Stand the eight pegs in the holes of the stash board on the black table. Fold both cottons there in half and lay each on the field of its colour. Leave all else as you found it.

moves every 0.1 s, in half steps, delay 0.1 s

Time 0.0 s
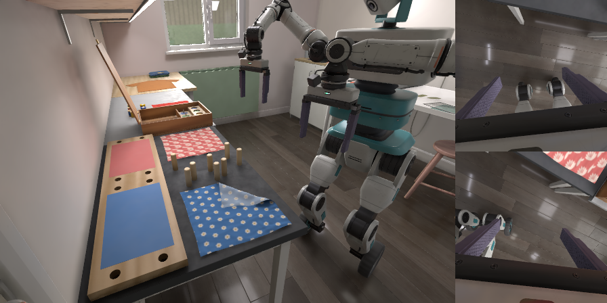C529 R528576513500600500435500576128e562483575 L572582412500600500435500576128e636518372

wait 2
R500502500
R502504502498502500500e500512510
R504506503494506499500e503520519
R504508501492506499500e502526523
R506512499492506497500e500534526
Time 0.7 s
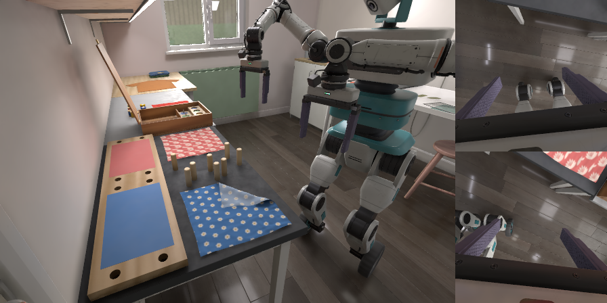C529 R528576513501600498436502577128e562486577 L573582412500600500435500576128e636518372

R509516495490506496500e499542528
R512518492489506496500e499548528
R515518484489506496500e495556528
R517520474489504496500e488562522
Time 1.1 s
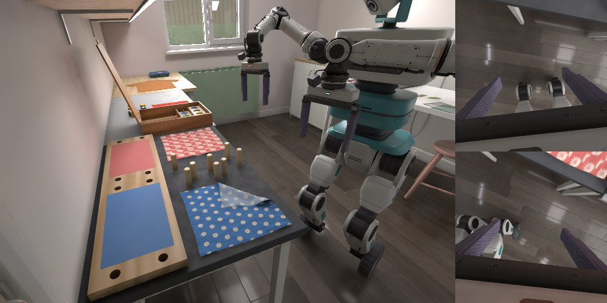C529 R530580512503599490440510580128e562495583 L573582412500600500435500576128e636518372

R520522467487502496500e485568518
R524522457487500496500e480572511
R525520447487496496500e473572502
R528518442487494496500e467572488
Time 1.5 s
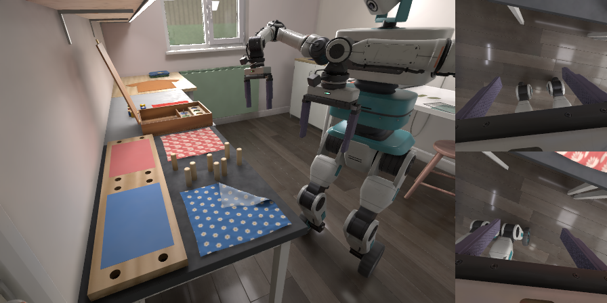C529 R534584505506598480442520579128e559510587 L573582412500600500435500576128e636518372

R529512436488490498500e463566481
R532506430488486500500e458556471
R534502429489484502500e456550462
R534498429493484507500e453542453 Le500500502
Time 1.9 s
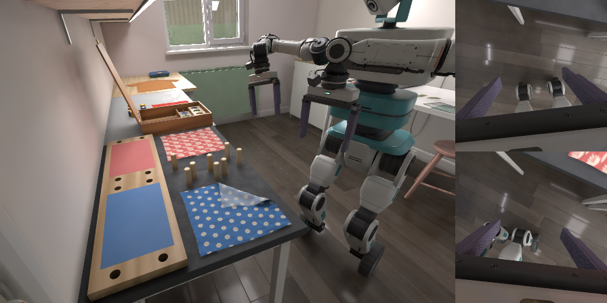C529 R541587490509595471437528572128e551524583 L572582412500600500435500576128e636518372

R532494432494482509500e452530447
R529488436496480511500e453514443
R528486442496482513500e459504442
R527486450497482516500e463496443
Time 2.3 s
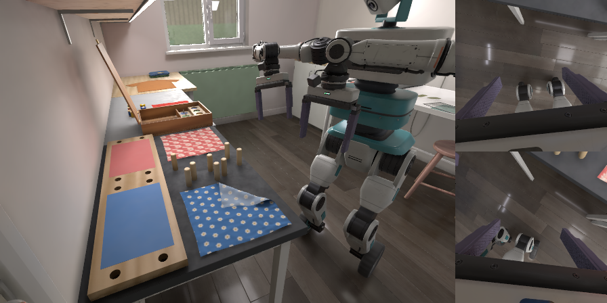C529 R548586475507595468425526561128e540531571 L573583412500600500435500576128e636518372

R524486455499482516500e466488439
R519486461499484516500e471480444
R514486468499486518500e478476452
R510486475501488518500e483474457
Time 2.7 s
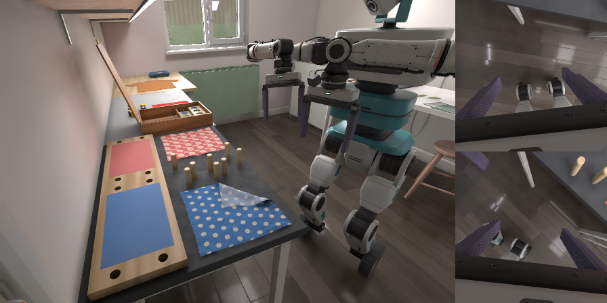C529 R553583465499595468415516550128e532529558 L573582412500600500435500576128e636518372

R507488481502490514500e486476463
R505492485500492512500e493476470
R502492488500494512500e494478475
R501494492500496510500e495486481
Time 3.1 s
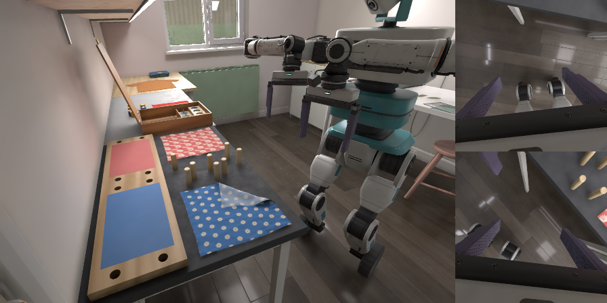C529 R555580460490594469410505543128e529523549 L573583412500600500435500576128e636518372

R501496494501496506500e496492487
hold
hold
hold
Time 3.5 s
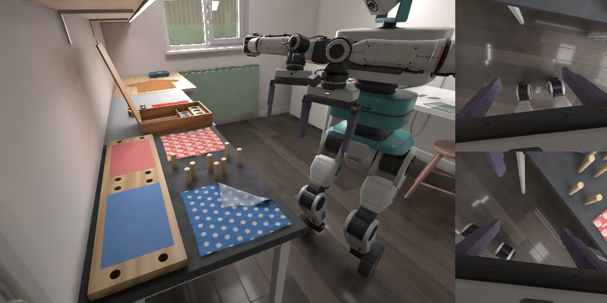C529 R555579459486594469409500541128e528521546 L572582412500600500435500576128e636518372

R500500500500500500460 L513500496497504504460
R500500500500500500460 L526498488497508506460
R502500500500500500460 L544496481494514509460
R500500500500500500460 L557496475494520513460
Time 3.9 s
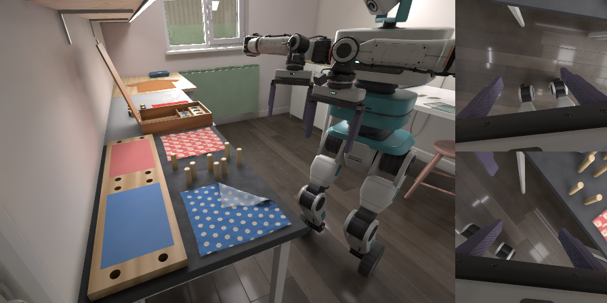C529 R555579459486594469409500541109e528521546 L577582410497600498438499578111e640518370

R500500500500502500460 L566494473491524517460
R500500500500502500460 L572494472491524517464
R502500500500500500460 L572494470491524517500
R500500500500500500460 L572494470491524517500
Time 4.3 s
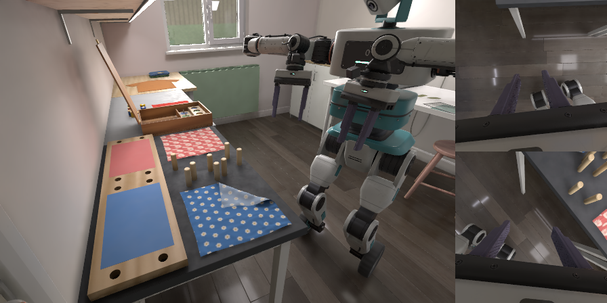C529 R555579459486594469409500542087e528521546 L592581404482598493453498588046e658518361

R500500500500500500468 L568496473491524515500
L561496478492522513500
L548496482492516509500
L533498487495510505500
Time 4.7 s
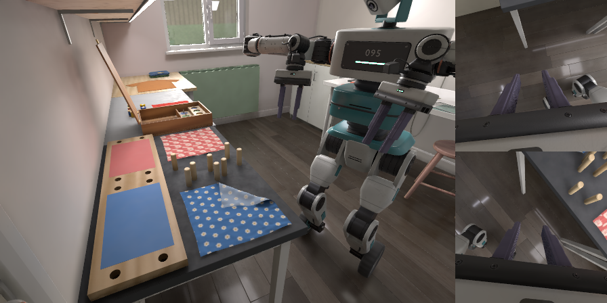C529 R555579459486594469409500541046e528521546 L606580398469595491470499595046e683520357

L515500494
hold
hold
L500500500500500500500 B500500499
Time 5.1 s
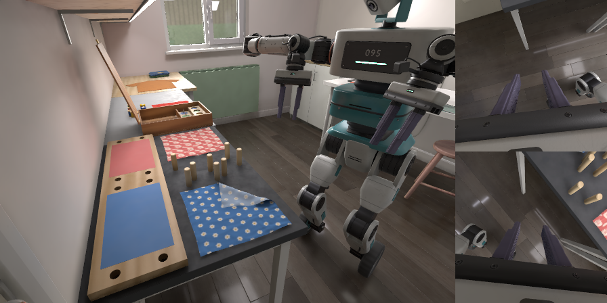C529 R555580459486594469409500541046e528521546 L609579397467594491473500596046e690521357

B501500492
B502500478
B503500463
L498500502 B503500450
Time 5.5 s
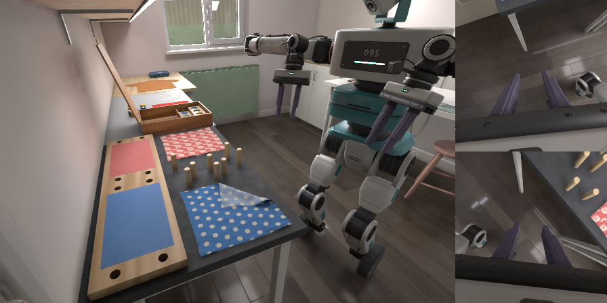C529 R553579463484594470411500546046e530521549 L604579398467594492477500597046e686521356

R500500502 B504500440
B505500434
L498500500 B506499431
B505499433
